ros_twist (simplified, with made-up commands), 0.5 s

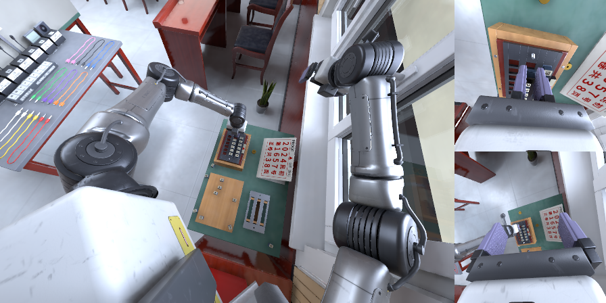R 633 206 517, 35 45 -82, 57 -80 -19, 94. L 456 370 127, 0 0 -100, 66 -75 0, 16. Base. Head 57 68. Camera 191 48 874, 20 31 -93, 84 -54 0

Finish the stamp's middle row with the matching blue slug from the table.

right_twist: {linear: {x: 0.000, y: 0.000, z: 0.000}, angular: {x: 0.00, y: 0.00, z: 0.00}}
right_gripper: {position: 0.094}
left_twist: {linear: {x: -0.001, y: 0.000, z: -0.029}, angular: {x: 0.00, y: 0.00, z: 0.00}}
left_gripper: {position: 0.007}
cmd_vel: {linear: {x: 0.000, y: 0.000}, angular: {z: 0.000}}
head: {pan: 0.00, tilt: 0.00}
